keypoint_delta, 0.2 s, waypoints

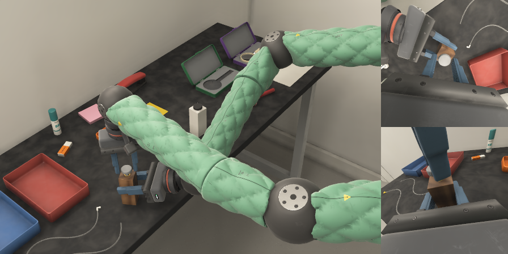R -206 924 898, -97 21 14, 14 0 99, 40. L -194 859 897, 0 100 0, -98 0 -18, 37. Camera 986, -2 63 78, 100 3 0

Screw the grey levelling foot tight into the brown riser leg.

R500500500502500510499500490 L500500500513500474489500525
